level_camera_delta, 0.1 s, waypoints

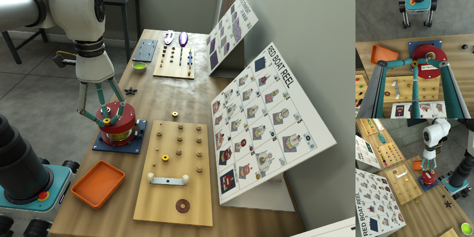R -171 420 434, 0 100 0, 61 0 80, 15, tips 0 -14 199, 11 7 200, -10 9 200. Base. Camera 530, 4 68 73, 100 -6 0

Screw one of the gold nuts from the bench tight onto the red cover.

R499500498500573500485t500504499i493495497m506490497 B500500500
